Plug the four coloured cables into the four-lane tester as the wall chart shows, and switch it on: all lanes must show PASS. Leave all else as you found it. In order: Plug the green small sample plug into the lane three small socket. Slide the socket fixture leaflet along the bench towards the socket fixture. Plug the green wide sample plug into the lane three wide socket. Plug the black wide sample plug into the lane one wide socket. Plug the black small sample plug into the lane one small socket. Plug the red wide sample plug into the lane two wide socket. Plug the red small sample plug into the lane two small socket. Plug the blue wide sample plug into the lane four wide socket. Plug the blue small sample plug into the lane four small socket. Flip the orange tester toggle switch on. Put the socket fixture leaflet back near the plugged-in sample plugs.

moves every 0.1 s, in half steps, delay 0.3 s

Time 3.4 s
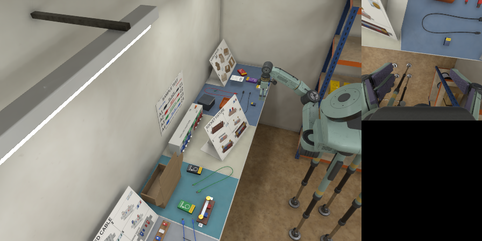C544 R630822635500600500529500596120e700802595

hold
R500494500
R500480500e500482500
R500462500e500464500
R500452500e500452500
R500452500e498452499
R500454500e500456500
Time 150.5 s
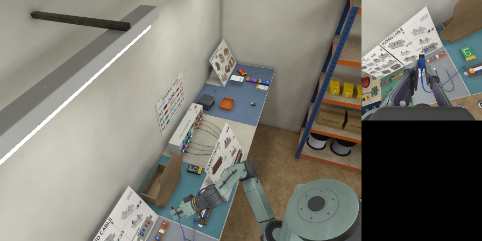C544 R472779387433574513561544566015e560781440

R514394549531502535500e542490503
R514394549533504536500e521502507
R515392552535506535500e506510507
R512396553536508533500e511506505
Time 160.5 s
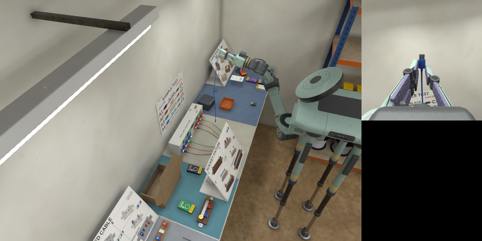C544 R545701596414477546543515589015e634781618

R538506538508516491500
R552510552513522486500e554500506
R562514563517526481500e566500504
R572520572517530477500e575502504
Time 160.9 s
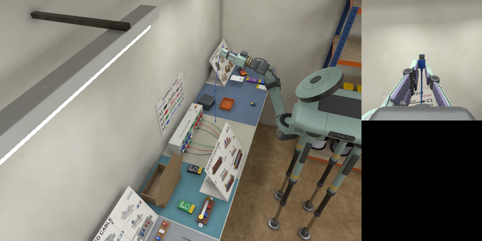C544 R549702600416478550549510587015e637781619

R578526577516534472500e576502500
R584534577513534469500e580502495
R585538576510534465500e577504492
R587544572507532464500e574504490
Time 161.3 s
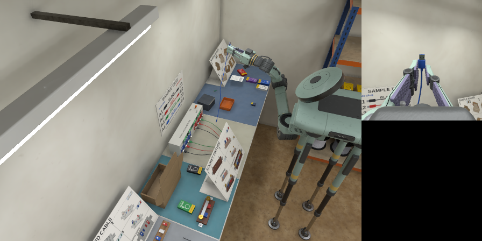C544 R562706613424483563565492576015e650782620

R585548567505530463500e570506489
R580552562500528463500e565506486
R572556557496524464500e556506485
R552560542492518468500e541506489
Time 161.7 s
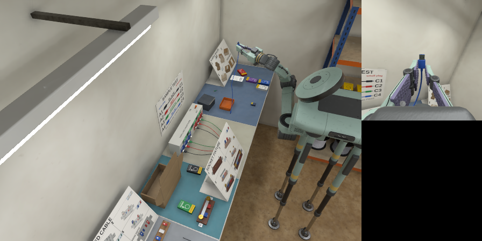C544 R580714629438494578576469558015e666783619

R535564526485510474500e527508494
R508570506478502480500e506506501
R487574490474496485500
R462580473470492489500
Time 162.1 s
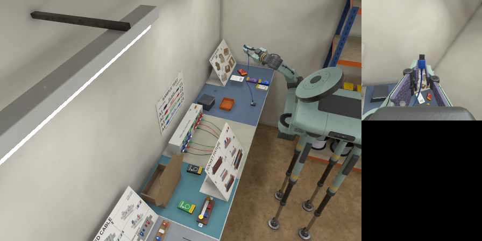C544 R593726639451510586574453548015e678785616

R446582459466488494500e475496507
R434584450461486494500e480488500
R433582448462486492500e469494506
R431582447463486491500e452504516
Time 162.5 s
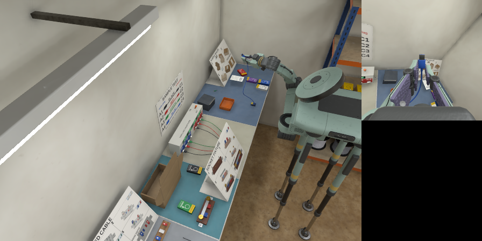C544 R589742636449531581567456559015e676787618

R431584447465486491500e444510520
R431580447465486490500e442512519
R430580446466488488500e436510516
R428580445467488486500e434510513
